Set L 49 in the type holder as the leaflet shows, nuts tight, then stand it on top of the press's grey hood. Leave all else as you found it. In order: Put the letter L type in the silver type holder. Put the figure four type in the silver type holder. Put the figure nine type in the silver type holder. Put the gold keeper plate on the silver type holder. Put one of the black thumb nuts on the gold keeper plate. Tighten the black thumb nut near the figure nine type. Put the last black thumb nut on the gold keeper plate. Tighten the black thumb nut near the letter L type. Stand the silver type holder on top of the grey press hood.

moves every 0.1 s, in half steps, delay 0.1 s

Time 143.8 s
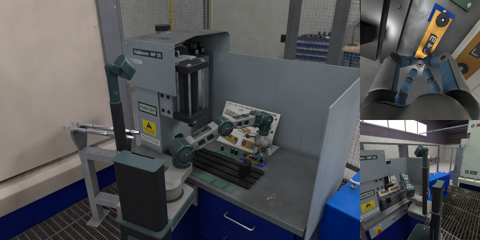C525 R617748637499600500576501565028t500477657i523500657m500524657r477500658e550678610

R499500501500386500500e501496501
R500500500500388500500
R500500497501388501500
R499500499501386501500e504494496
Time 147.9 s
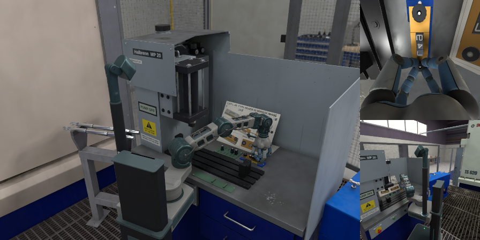C525 R616752638499600500599501485018t500482656i518500656m500519657r482500657e550681611

R503498497500612500500
R503498497499612499500
R503498497499612499500
R503498497500612500500
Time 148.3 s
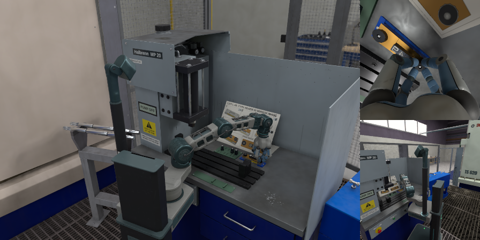C525 R616752638499600499555500417018t500482656i518500656m500519657r481500657e550682611

R501498496501610499500e497510497
R501496496499610499500
R501498496499612499500
R503498497500612500500
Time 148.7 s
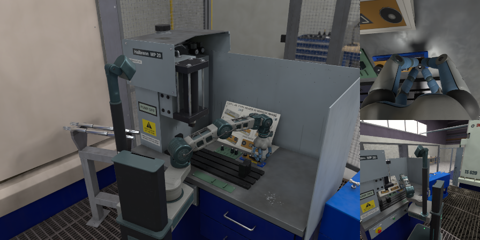C525 R616752638499600499476499403018t500482656i518500656m500519657r481500657e549684612

R501496499500608500500
R501498499500588500500
R501498499499564499500e494506503
R500496500499536499500
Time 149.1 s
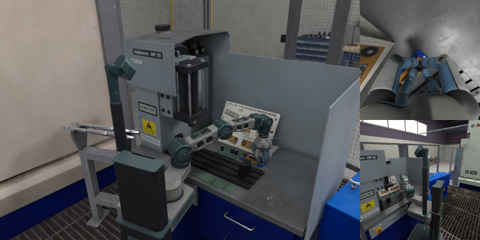C525 R616752638499600500422499438018t500482656i518500656m500519657r482500657e550685611

hold
Rt500510495i482500490m500481489r520500489
Rt500512494i480500489m500478488r522500488
Rt500509496i484500492m500483491r517500491
Rt500503499i495500498m500494498r506500498
Rt500499500i501500500m500501500r499500500
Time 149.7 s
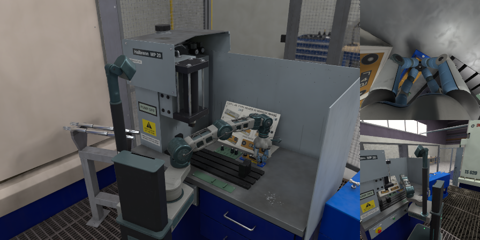C525 R616752638499600499419499442018t500482656i518500657m500519657r481500657e550685612

R500488500500484500500t500497500i503500500m500503500r497500500
R499480499500460500500
R499482499500428500500
R500488500501402501500t500499500i502500500r498500500e500494494
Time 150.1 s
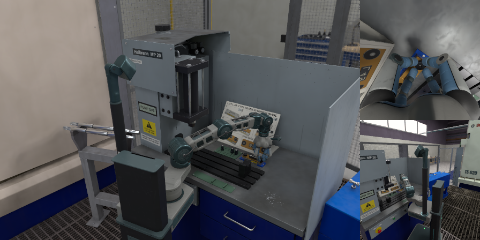C525 R616749637500600499432499426024t500479657i521500657m500522657r478500658e549683612

R500494500501390501500t500498500m500501500
R500498500500386500500t500498501
R499500501500386500500i501500501m500501500
R500500500501386501500e501496496
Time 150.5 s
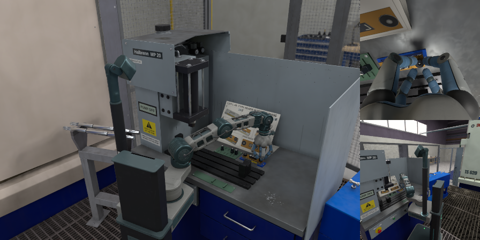C525 R616748638500600500507500400027t500477657i522500657m500523657r477500658e550681611

R501500499501386501500
R500500500500386500500
R499500501500388500500
R500500500500388500500e499492499
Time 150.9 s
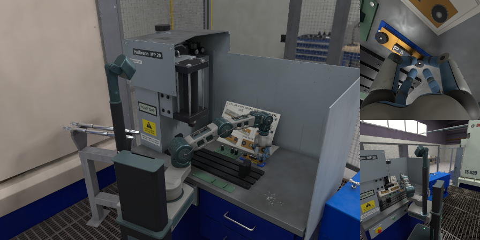C525 R616748638500600500580500440028t500477658i523500658m500523657r477500658e550680611

R501500499501386501500
R500498500501386501500e504498496
R500498500500388500500
R497502500500388500500
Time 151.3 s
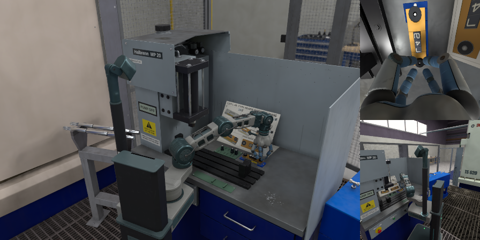C525 R617748637499600500598501520028t500477658i523500658m500523657r477500658e550679611

R500500500500386500500
R501498499500386500500e500496500
R500500500500388500500
R499500501500388500500
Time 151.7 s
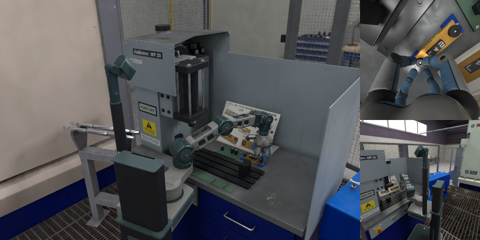C525 R617748637500600500550500586028t500477658i523500658m500523657r477500658e550677610

R500500500500388500500
R501500499500386500500e503496500
R499500501500386500500
R499500501500388500500
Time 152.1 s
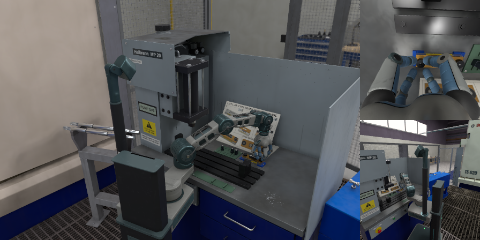C525 R617748637500600500469500595028t500477658i523500658m500523657r477500658e550676610

R500498500501388501500
R500500497501386501500e504498496
R500500500500386500500
R499500501500392500500
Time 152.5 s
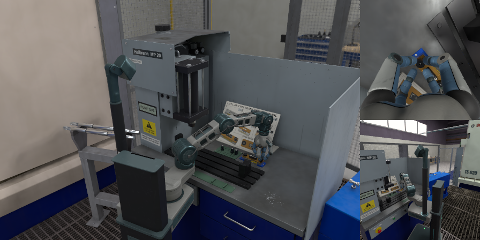C525 R616748637499600500408499540028t500477658i523500658m500523657r477500658e551674609

R500510500500416500500
R501520499501446499500
R499518501501474499500
R500512500500492500500
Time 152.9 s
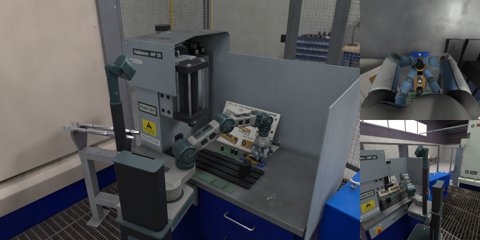C525 R616751638500600500401500486028t500477658i523500658m500523657r477500658e552674609

hold
R500502500
hold
hold
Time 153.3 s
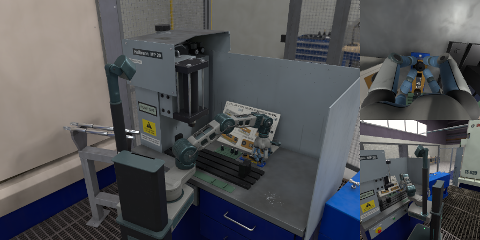C525 R616752637499600500401499485028t500477658i523500658m500523657r477500658e552674609

R499500499t500505500i494500500m500495500r505500500
R497500500500502500500
R497500500t500501500i494500500m500495500r505500500
R499500499500506500500t500503499i495500498m500497499r504500498
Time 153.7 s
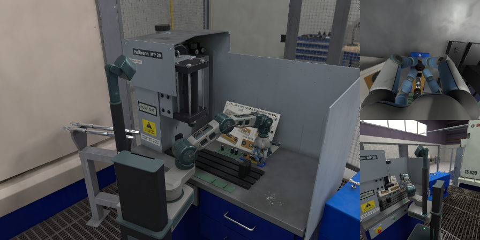C525 R616751637500600500401500486022t500479658i520500659m500520658r479500658e551674609

R499502499500524500500t500509496i487500493m500488494r513500493
R500502500500544500500t500514493i480500488m500481489r521500488
R500500500500574500500t500515492i478500487m500479488r523500487
R500500500500598500500e496512504
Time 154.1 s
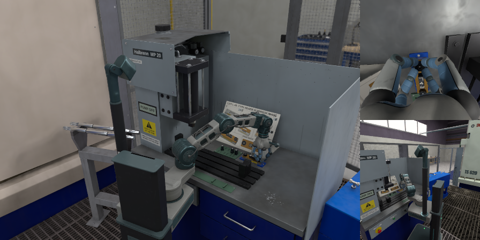C525 R616752637500600500402500519018t500482657i517500657m500518657r481500657e551674609

R500498500500608500500
R500498500500612500500
R500498500499612501500
R500498500497612500500e497510506
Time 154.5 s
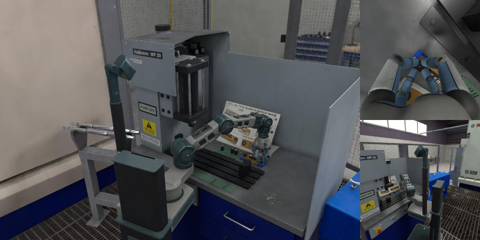C525 R616752637499600500447500585018t500482657i517500657m500518657r481500657e551676610

R500498500499612499500
R499498499500612500500
R500498497500610500500e499510501
R500498497499610501500
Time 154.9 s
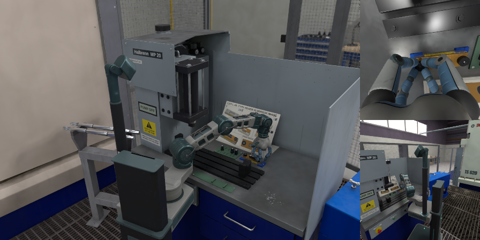C525 R616752638500600500526500596018t500482657i517500657m500518657r481500657e550678610

R500498497500612500500
R500498497500612500500
R500498497500612500500e501512501
R500498497499612501500
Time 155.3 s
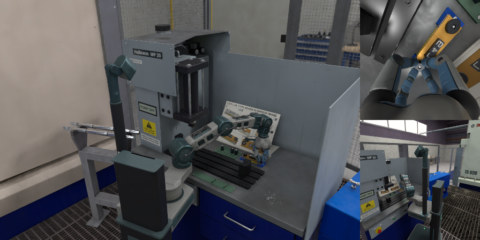C525 R616752638499600500589500546018t500482657i517500657m500518657r481500657e550680611

R500498497499612499500
R500498497499612499500
R498498496500612500500
R498498496499612501500e501512501
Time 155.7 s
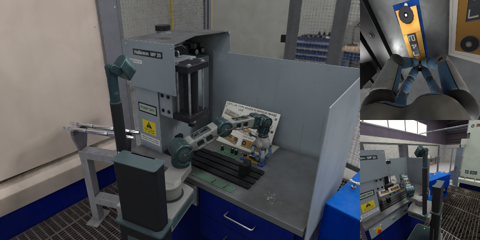C525 R616752638500600500594500465018t500482657i518500657m500518657r481500657e549680611

R497498497499612501500
R497498497500612500500
R497498497500610500500e497506500
R497498497499610501500
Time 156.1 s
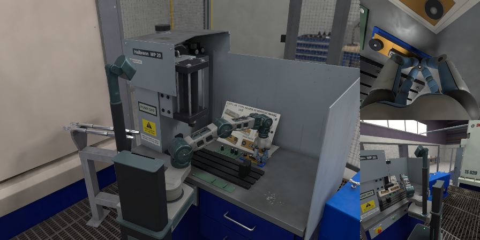C525 R616752638500600500538500407018t500482657i518500657m500518657r481500657e549682611

R499498499499612501500
R497498497499612501500e499508501
R496498499499612501500
R497498500499608501500
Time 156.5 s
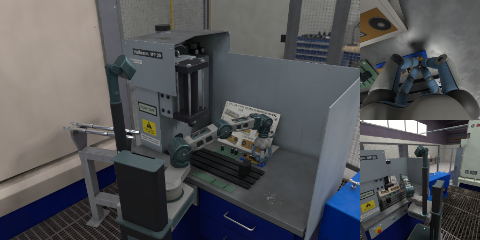C525 R616752637499600500457500410018t500482657i518500657m500518657r481500657e549684611

R497498500499588499500e497506506
R497498500499564499500
R497498500500534500500
hold
